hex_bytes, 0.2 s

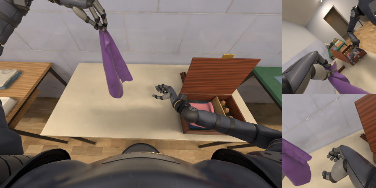R 90 487 329, -84 42 35, 39 0 92, 45, tips 15 17 124, 21 77 125, 4 77 125, -13 78 122, -28 79 110. L -152 189 427, 45 89 9, -89 43 17, 0, tips 15 -40 125, 20 -50 125, 5 -50 125, -13 -47 122, -27 -49 110. Base. Head 0 57. Camera 708, 0 84 54, 100 0 0

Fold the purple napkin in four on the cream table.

80080080080080080087E80080080080080080080080080080080080080080080080D7EB80C82685B91FFFF800800800800800800800800800800800800800800800800800800800800
